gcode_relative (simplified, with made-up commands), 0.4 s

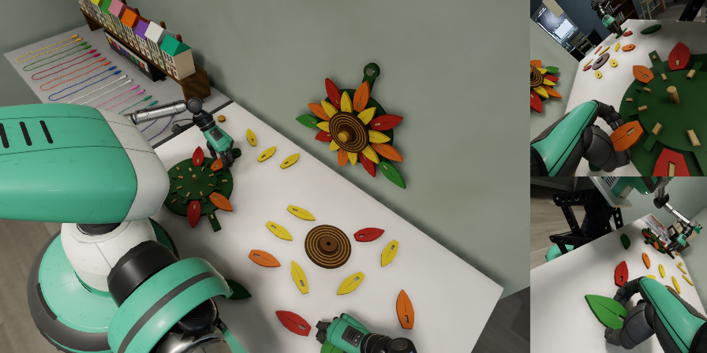R 285 -427 15, -1 0 -100, -11 99 0, 46, tips 15 14 125, 24 75 126, 7 75 125, -10 40 66, -21 39 60. L 462 226 27, 0 -2 -100, -8 100 -1, 41, tips 15 -17 125, 24 -73 125, 6 -73 125, -10 -43 56, -22 -42 51. Base. Camera 85 -392 855, 43 44 -79, 71 -70 0

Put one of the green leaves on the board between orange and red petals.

T1 G91 G1 X0.1 Y0.2 Z13.5 A0.0 B0.0 C0.0 S30.6
T1 M100 (thumb) 0.9 2.1 -1.3
T1 M100 (index) 0.2 0.2 -0.6
T1 M100 (middle) -0.2 0.7 -0.6
T1 M100 (ring) 0.0 -0.1 -3.1
T1 M100 (little) 0.8 0.1 -3.0
T2 G91 G1 X-0.2 Y-0.1 Z13.2 A0.0 B0.0 C0.0 S52.8
T2 M100 (thumb) -0.1 4.6 0.1
T2 M100 (index) 0.2 -7.8 0.2
T2 M100 (middle) 0.0 -7.0 0.3
T2 M100 (ring) 0.1 1.3 2.2
T2 M100 (little) 0.6 3.0 3.0
